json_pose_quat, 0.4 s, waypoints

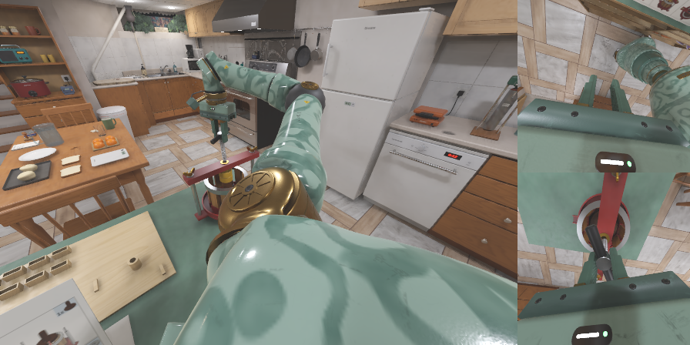R 229 -678 327, 0 0 -100, 92 -38 0, 23. L 376 263 350, -1 0 -100, -66 -75 0, 26. Base. Head -86 35. Camera 54 -88 596, 6 -82 -57, -100 -7 0
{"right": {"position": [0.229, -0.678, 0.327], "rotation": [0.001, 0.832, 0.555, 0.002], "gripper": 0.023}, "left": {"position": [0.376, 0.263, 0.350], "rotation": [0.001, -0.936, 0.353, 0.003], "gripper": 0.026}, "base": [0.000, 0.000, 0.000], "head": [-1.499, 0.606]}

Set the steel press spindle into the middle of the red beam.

{"right": {"position": [0.231, -0.680, 0.327], "rotation": [0.001, 0.832, 0.555, 0.001], "gripper": 0.000}}
